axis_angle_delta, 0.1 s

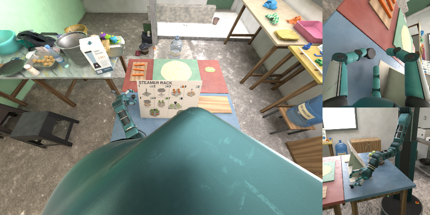R 564 -297 63, 19 -80 -57, -77 -49 41, 56, tips 0 -36 153, 32 18 153, -31 18 153. Base. Head -52 62. Camera 70 -51 800, 29 -37 -88, -79 -62 0

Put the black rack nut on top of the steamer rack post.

position: 0.1 -0.1 -0.1; rotation: -0.07 -0.98 -0.18 0.4; gripper: 5.5; index: 0.0 0.0 0.0; middle: 0.0 0.0 0.0
base: 0.0 0.0 0.0
head: 0.1 0.0
